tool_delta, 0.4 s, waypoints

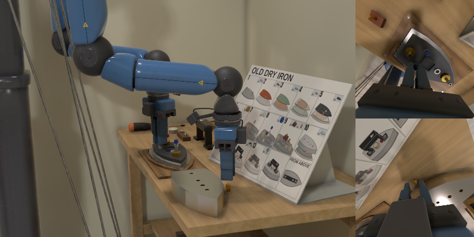R 110 448 1377, 0 100 0, -22 0 -98, 26. L -64 436 1669, 0 100 0, 66 0 -75, 11. Base. Camera 1296, -1 22 98, 100 3 0

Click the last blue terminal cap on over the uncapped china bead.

R501500500500500500500 L499501497500499500489 B500500500
